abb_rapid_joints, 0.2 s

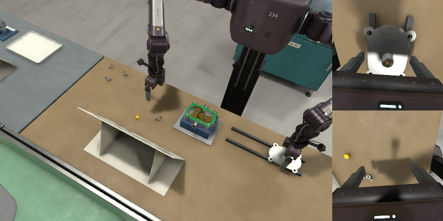R joints 106 59 -127 99 -66 4 39, 465 -340 92, 0 0 -100, -100 2 0, 110. L joints 96 59 -126 97 -59 0 36, 452 339 33, 0 0 -100, 100 -1 0, 110. Torso joints 856. Base. Camera 1259 100 1088, -56 -26 -78, -48 87 5
T_ROB_R: MoveAbsJ [106.2,58.9,-127.2,99.1,-65.8,4.5,39.4], vmax, fine, tool0;
T_ROB_R: g_MoveTo 109.8;
T_ROB_L: MoveAbsJ [96.0,58.7,-125.5,96.8,-59.4,-0.2,36.4], vmax, fine, tool0;
T_ROB_L: g_MoveTo 109.6;
Set_torso [856.1];
Set_base [0.0,0.0,0.0];

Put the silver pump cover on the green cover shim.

T_ROB_R: MoveAbsJ [106.3,59.0,-127.1,99.2,-65.9,4.6,39.4], vmax, fine, tool0;
T_ROB_L: MoveAbsJ [93.9,58.9,-123.1,96.3,-60.2,-1.0,35.8], vmax, fine, tool0;
T_ROB_L: g_MoveTo 69.6;
Set_torso [854.8];
Set_base [-0.1,0.1,0.0];
